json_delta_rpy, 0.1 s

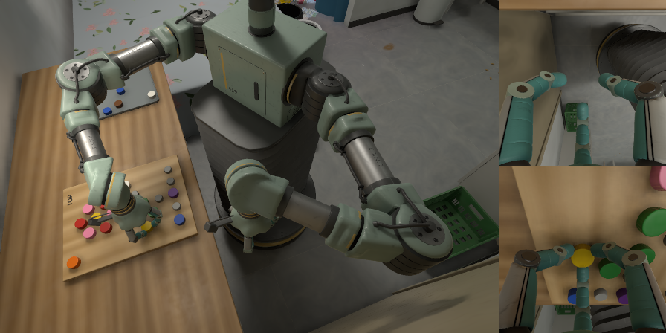R 534 -11 816, 0 0 -100, -86 -52 0, 26, tips 0 -21 146, 18 10 146, -18 11 146. L 366 258 914, 0 0 -100, 2 -100 0, 48, tips 0 32 146, 28 -16 147, -27 -16 147. Base. Camera 521 420 1574, -37 -37 -85, -66 75 -4

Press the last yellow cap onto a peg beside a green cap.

{"right": {"position": {"x": -1.0, "y": 0.0, "z": -3.3}, "grip": 0.06, "thumb": {"thumb_x": 0.0, "thumb_y": 11.2, "thumb_z": -11.1}, "index": {"index_x": -11.1, "index_y": -7.0, "index_z": -18.1}, "middle": {"middle_x": 12.0, "middle_y": -6.1, "middle_z": -18.0}}}
